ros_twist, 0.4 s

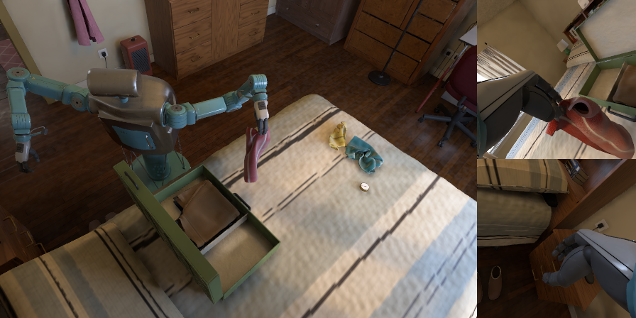R 468 -370 196, -7 0 -100, 100 2 -7, 42, tips 15 18 124, 21 75 126, 4 75 125. L 204 657 421, 30 16 -94, -86 -37 -34, 1, tips 15 -35 124, 20 -53 125, 4 -50 126. Base. Camera 1146 650 1409, -61 -5 -79, -18 98 7

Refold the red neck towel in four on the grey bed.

right_twist: {linear: {x: 0.000, y: 0.000, z: 0.000}, angular: {x: 0.00, y: 0.00, z: 0.00}}
right_gripper: {position: 0.042}
right_thumb: {thumb_x: 0.000, thumb_y: 0.000, thumb_z: 0.000}
right_index: {index_x: 0.000, index_y: 0.000, index_z: 0.000}
right_middle: {middle_x: 0.000, middle_y: 0.000, middle_z: 0.000}
left_twist: {linear: {x: 0.000, y: 0.000, z: 0.000}, angular: {x: 0.00, y: 0.00, z: 0.00}}
left_gripper: {position: 0.000}
left_thumb: {thumb_x: 0.000, thumb_y: 0.000, thumb_z: 0.000}
left_index: {index_x: 0.000, index_y: 0.000, index_z: 0.000}
left_middle: {middle_x: 0.000, middle_y: 0.000, middle_z: 0.000}
cmd_vel: {linear: {x: -0.014, y: 0.013}, angular: {z: 0.017}}
